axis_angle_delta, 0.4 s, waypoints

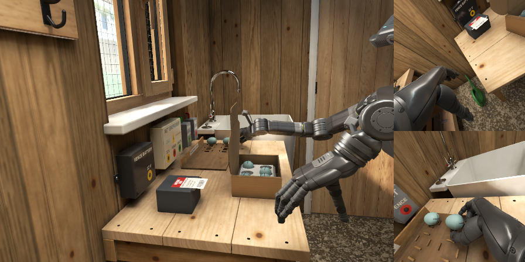R 696 -475 832, 81 -1 -58, -1 -100 0, 31, tips 15 15 124, 15 79 125, 7 43 74, -10 40 66, -22 39 60. L 420 435 918, 0 0 -100, -100 0 0, 96, tips 15 12 123, 21 -106 124, 4 -106 125, -13 -107 122, -28 -104 102. Base. Camera 512 968 1209, 24 -95 -21, -97 -24 -5

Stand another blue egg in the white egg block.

right position: 0.0 0.0 0.0; gripper: 2.3; thumb: 0.0 0.5 0.0; index: 0.0 -0.7 0.0; middle: 0.0 0.0 0.0; ring: 0.0 0.0 0.0; little: 0.0 0.0 0.0
left position: 0.0 0.0 0.0; rotation: -0.82 0.57 -0.02 0.1
base: 0.0 0.0 0.0
